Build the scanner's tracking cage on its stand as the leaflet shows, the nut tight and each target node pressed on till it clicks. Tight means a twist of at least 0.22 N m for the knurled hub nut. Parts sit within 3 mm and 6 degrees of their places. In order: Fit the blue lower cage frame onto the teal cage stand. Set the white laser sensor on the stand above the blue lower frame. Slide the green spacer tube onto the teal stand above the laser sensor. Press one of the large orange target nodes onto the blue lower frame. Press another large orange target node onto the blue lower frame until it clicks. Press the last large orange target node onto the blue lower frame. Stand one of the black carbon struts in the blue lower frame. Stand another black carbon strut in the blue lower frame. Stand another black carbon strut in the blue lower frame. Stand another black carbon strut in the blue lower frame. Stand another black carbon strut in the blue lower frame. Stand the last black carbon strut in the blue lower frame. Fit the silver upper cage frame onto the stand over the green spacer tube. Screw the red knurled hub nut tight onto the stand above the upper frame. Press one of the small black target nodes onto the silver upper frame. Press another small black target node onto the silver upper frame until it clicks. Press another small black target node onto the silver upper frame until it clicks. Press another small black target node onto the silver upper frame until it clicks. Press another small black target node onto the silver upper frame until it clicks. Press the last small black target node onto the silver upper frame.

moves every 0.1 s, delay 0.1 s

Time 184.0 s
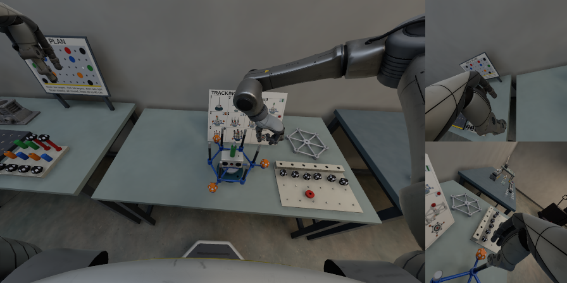C550 R556616349500600502599500483026t515529634i526572635m507572635r489543572e598526324 L401544347500600500546500411035t513484634i516413636m507453580r489457571e354515258

Rt495471501i496531501m499477467
Rt495467498i494531497m500482456
Rt497476497i494521496m501492467
Ri495509497m501500482
Rm500500492
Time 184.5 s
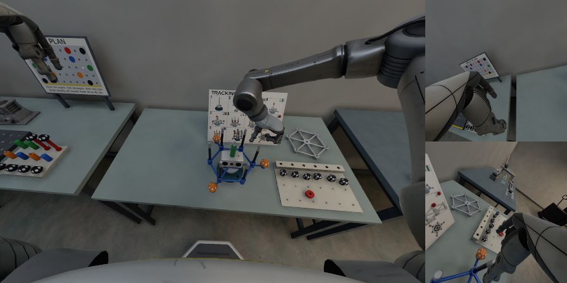C550 R556616349500600502599500483071t509492634i518611635m506546586r489543572e598526324 L401544347500600500546500411035t513484634i516413636m507453580r489457571e354515258

hold
Rm500500498
hold
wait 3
R505497501500498500500t501504501i500495502
R510495503500496500500t501507501i500491502
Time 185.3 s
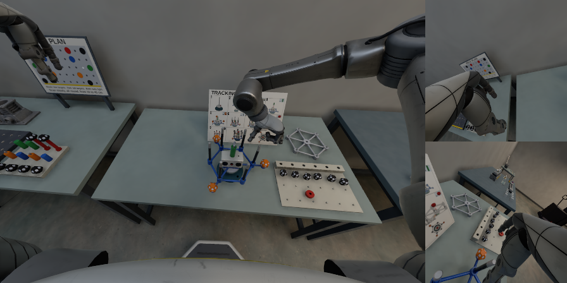C550 R556616350501600502599500484072t509491633i516611634m507547581r489543572e598526324 L401544347500600500546500411035t513484634i516413636m507453580r489457571e354515258

R519499507500492500500t502510501i500488501
R527506511500488500500t502510500i500489500
R536513517500485500500t502510500i500491499
R542518520500483500500t502510500i500491500e524501487
R544521521500481500500t502510500i500491500e525503486
